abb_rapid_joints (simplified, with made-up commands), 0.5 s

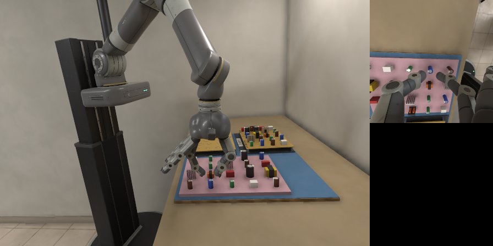R joints 10 53 -21 90 7 51 111, 590 -253 84, -7 -2 -100, -95 -30 7, 23, tips 0 -24 176, 30 124 157, 0 22 178, -30 124 157. Torso joints 902. Base. Camera 780 -785 381, -42 87 -26, 91 40 -10
MoveAbsJ [9.6,52.9,-20.5,90.4,6.7,50.6,111.3], v10, fine, tool0;
g_MoveTo 22.9;
Set_thumb [0.0,-24.4,175.8];
Set_index [30.3,124.5,157.3];
Set_middle [0.0,21.8,178.0];
Set_ring [-30.3,124.5,157.3];
Set_torso [901.5];
Set_base [0.0,0.0,0.0];

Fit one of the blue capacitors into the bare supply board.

MoveAbsJ [10.0,56.2,-19.7,89.6,8.6,47.8,111.7], v80, fine, tool0;
g_MoveTo 12.8;
Set_thumb [0.0,-19.9,175.8];
Set_index [30.3,124.4,157.4];
Set_middle [0.0,17.3,178.0];
Set_ring [-30.3,124.4,157.4];
